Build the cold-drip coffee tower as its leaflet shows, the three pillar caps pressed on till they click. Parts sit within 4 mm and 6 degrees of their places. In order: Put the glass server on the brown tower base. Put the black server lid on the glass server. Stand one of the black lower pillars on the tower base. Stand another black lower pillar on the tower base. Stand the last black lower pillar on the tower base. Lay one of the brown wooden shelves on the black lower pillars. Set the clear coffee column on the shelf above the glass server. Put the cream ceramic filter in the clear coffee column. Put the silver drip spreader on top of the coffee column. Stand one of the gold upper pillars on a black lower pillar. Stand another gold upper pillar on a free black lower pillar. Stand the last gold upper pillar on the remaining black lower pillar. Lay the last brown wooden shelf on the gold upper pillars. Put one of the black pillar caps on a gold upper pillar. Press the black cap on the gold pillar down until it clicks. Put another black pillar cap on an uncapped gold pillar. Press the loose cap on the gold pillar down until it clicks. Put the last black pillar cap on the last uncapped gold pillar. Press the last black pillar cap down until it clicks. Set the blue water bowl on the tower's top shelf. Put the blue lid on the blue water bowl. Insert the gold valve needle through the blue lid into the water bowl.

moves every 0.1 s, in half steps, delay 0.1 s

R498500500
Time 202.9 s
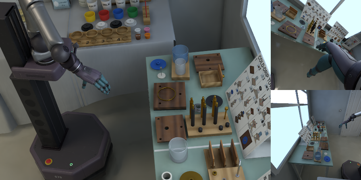C546 R429799546500600500598500481096t515488623i521606624m504606625r487607622l472604602e362701612

R498494500
R498482500e500482500
R498464500e500464500
R498446500e500450502
R498436500e496446506
R500438500e498448504
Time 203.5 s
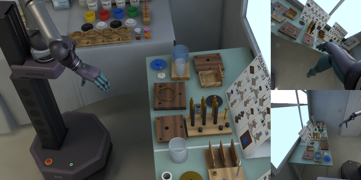C546 R429793546500600500598500481096t515488623i521606624m504606625r487607622l472604602e362697612

R500442502e498448502
R498448502e500448500
R498448500e500448500
R498452500e502448498
R498462500e504450492
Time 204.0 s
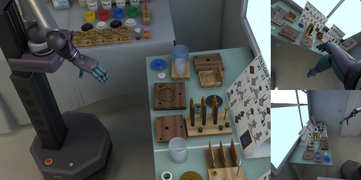C546 R429780546500600500598500481096t515488623i521606624m504606625r487607622l472604602e362683613

R498478500e504466494
hold
hold
hold
hold
B507498500
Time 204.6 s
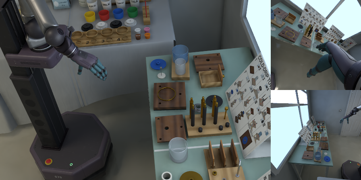C546 R429776546500600500598500481096t515488623i521606624m504606625r487607622l472604602e362679612

B519495500
B533492500
B545490500
B553487500
R504500500 B558486499
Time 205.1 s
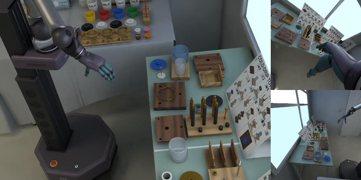C546 R441776541500600500598500481096t515488623i521606624m504606625r487607622l472604602e374679607

B559485499
B558486500
B553487500
B545490500
B533492500
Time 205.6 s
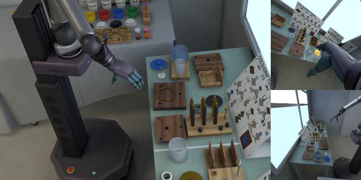C546 R473776526500600500598500481096t515488623i521606624m504606625r487607622l472604602e408679592

B520495500
B508498500
hold
hold
hold
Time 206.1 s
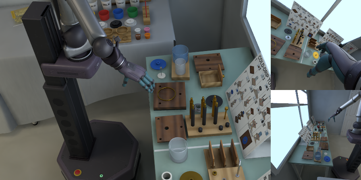C546 R479776523500600500598500481096t515488623i521606624m504606625r487607622l472604602e412679590

hold
hold
hold
hold
E491510
